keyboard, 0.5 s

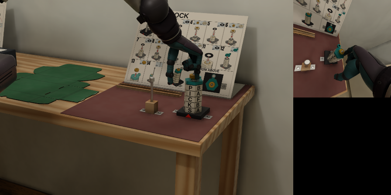R 109 335 1169, 1 100 0, 85 0 53, 53, tips 15 1 124, 12 95 124, 6 44 74, -10 40 66, -22 39 60. Base. Camera 465, 0 32 95, 100 -1 0

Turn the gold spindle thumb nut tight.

> a5 w19 x4 index 2 0 1
